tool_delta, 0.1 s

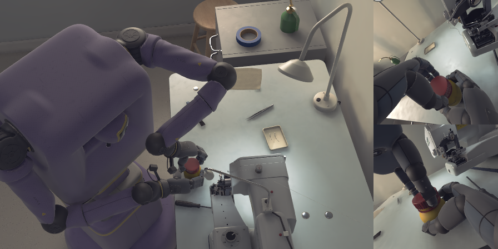R -82 1319 780, 41 39 82, 90 -1 -44, 54, tips 17 5 106, 26 74 106, 7 74 107. L -82 1268 781, 0 100 1, -88 1 -47, 48, tips 17 -8 106, 26 -71 107, 7 -71 107. Camera 2111, -6 80 60, 100 8 0

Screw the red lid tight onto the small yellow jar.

R500500500500500500485t499526497i500480496m500489498 L500500500500500500481t502471494i500521495m500512498
